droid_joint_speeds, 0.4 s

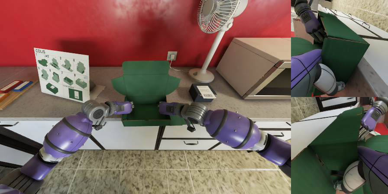R joints 50 51 -59 114 34 -33 -39, 496 -115 914, 73 -7 -68, 7 100 -2, 0, tips 12 33 125, 21 45 124, 4 48 123, -13 46 121. L joints 31 35 -27 114 45 -53 -67, 492 117 915, 69 8 -72, -7 100 4, 5, tips 15 -39 123, 21 -59 124, 5 -59 125, -13 -59 121. Torso joints 492. Base. Head 0 46. Camera 130 -1 1386, 69 0 -72, 0 -100 0

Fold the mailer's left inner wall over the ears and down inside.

[0.00, 0.00, 0.00, 0.00, 0.00, 0.00, 0.00, 1.00, 0.000, 0.000, 0.000, 0.000, 0.000, 0.000, 0.000, 0.000, 0.000, 0.000, 0.000, 0.000, 0.00, 0.00, 0.00, 0.00, -0.01, 0.00, 0.01, 1.00, -0.001, 0.003, 0.001, -0.001, -0.003, 0.001, 0.000, -0.003, 0.000, -0.002, -0.003, 0.000, 0.000, 0.000, 0.000, 0.000, 0.00, 0.00]
